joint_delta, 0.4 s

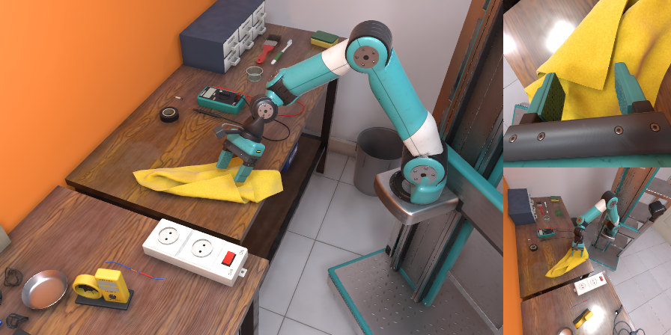R joints 40 28 109 -35 19 138, 695 -293 801, 58 23 -78, 37 -93 0, 62. Torso joints 444. Camera 950 509 1632, -26 -67 -70, -93 37 -1

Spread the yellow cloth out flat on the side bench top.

R500451532560467587491
